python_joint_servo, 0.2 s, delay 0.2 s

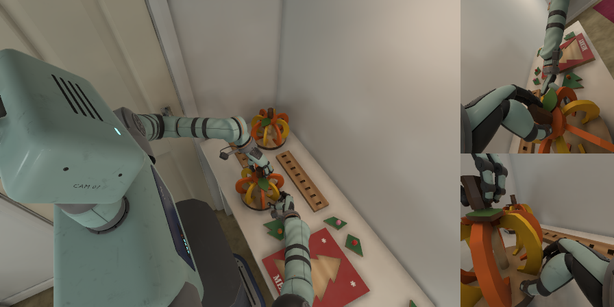R joints 38 7 -71 50 135 -17 -25, 387 131 30, -34 72 -61, 90 43 1, 27, tips 13 12 105, 13 66 106, 6 37 62. L joints 8 46 -25 119 75 -76 9, 356 195 160, -1 0 -100, -62 79 1, 32, tips 13 -17 104, 20 -62 105, 5 -62 105. Torso joints 416. Base. Camera 132 -233 936, 17 57 -80, 91 -41 -10
right.servo_j([0.666, 0.125, -1.248, 0.874, 2.349, -0.300, -0.444])
right.gripper.move(0.027)
right.move_thumb(0.013, 0.012, 0.105)
right.move_index(0.013, 0.066, 0.106)
right.move_middle(0.006, 0.037, 0.062)
left.servo_j([0.148, 0.811, -0.439, 2.079, 1.309, -1.321, 0.157])
left.gripper.move(0.032)
left.move_thumb(0.013, -0.017, 0.104)
left.move_index(0.020, -0.062, 0.105)
left.move_middle(0.005, -0.062, 0.105)
torso.move(0.416)
base.move(0.000, 0.000, 0.000)

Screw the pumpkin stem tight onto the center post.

right.servo_j([0.661, 0.112, -1.240, 0.847, 2.349, -0.314, -0.455])
right.gripper.move(0.026)
right.move_thumb(0.005, 0.014, 0.104)
right.move_index(0.011, 0.067, 0.105)
right.move_middle(0.006, 0.037, 0.061)
left.servo_j([-0.006, 0.440, -0.394, 2.232, 0.632, -1.746, 1.079])
left.gripper.move(0.026)
left.move_thumb(0.013, -0.021, 0.104)
left.move_index(0.020, -0.057, 0.105)
left.move_middle(0.005, -0.057, 0.105)
